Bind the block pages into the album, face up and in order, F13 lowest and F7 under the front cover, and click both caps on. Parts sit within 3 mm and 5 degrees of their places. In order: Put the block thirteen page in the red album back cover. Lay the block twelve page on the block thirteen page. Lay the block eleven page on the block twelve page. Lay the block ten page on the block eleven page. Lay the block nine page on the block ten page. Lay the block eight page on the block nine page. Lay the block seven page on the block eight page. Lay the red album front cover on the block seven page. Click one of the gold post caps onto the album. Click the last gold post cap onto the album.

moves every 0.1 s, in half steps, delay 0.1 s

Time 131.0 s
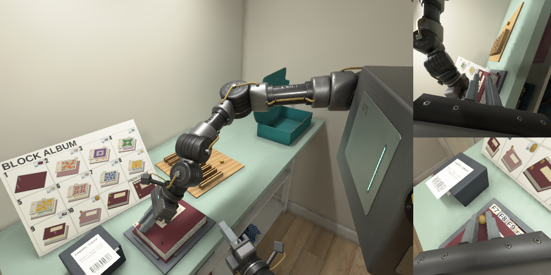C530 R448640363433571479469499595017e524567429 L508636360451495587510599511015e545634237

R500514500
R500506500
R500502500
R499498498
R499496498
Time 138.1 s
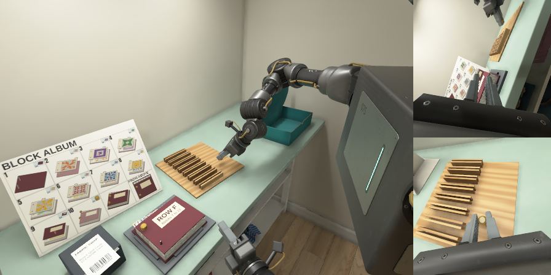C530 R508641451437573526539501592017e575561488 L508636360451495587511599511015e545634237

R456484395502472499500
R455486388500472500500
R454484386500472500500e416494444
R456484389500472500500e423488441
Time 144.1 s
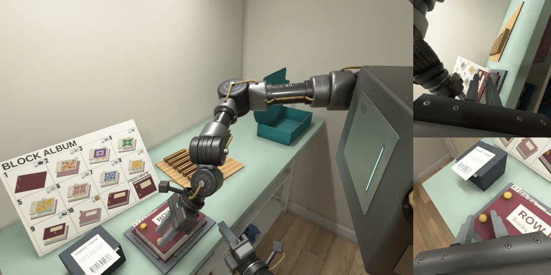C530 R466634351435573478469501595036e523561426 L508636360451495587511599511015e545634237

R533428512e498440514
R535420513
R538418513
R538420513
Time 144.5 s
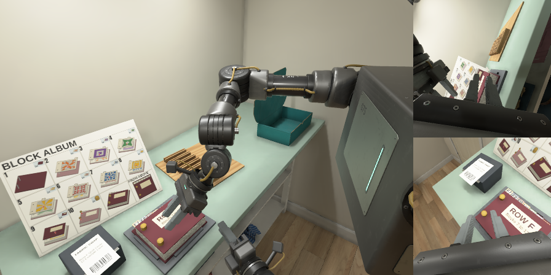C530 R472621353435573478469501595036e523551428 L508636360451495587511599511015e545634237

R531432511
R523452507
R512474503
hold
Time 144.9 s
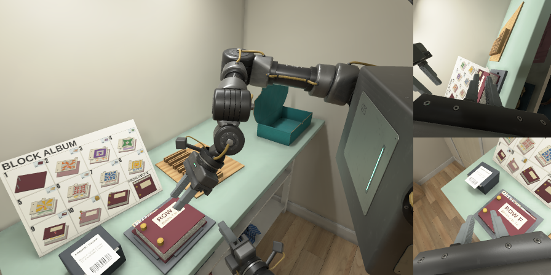C530 R479606356435573478469501595036e525539430 L508636360451495587511599511015e545634237

R500498500
hold
hold
hold
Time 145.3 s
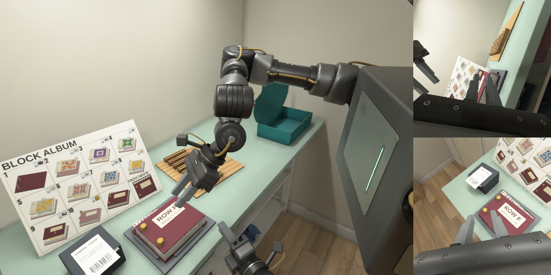C530 R479606356435573478469501595036e525539430 L508636360451495587511599511015e545634237

hold
hold
hold
hold
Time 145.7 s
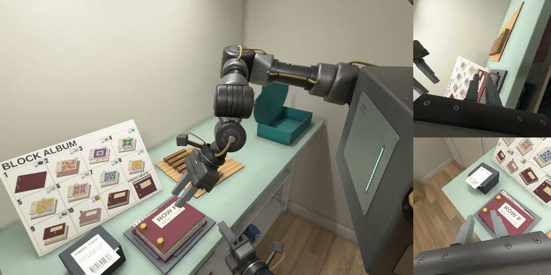C530 R479606356435573478469501595036e525539430 L508636360451495587511599511015e545634237

hold
hold
hold
hold
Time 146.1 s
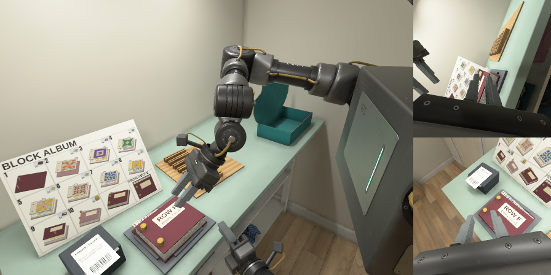C530 R479606356435573478469501595036e525539430 L508636360451495587511599511015e545634237

done
